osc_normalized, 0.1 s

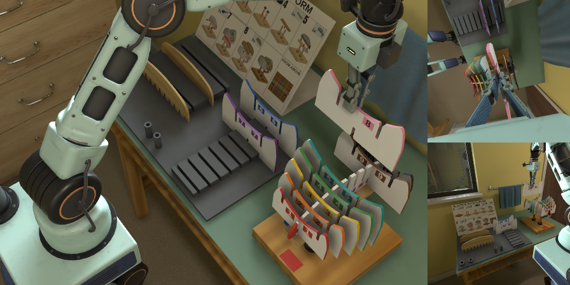R 554 -181 410, -1 0 -100, 100 -1 -1, 5. Base. Camera -65 -584 1195, 36 49 -80, 80 -60 -1

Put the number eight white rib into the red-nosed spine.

[0.016, -0.070, -0.042, 0.000, 0.000, 0.000, 1.00, 0.000, 0.000, 0.000]
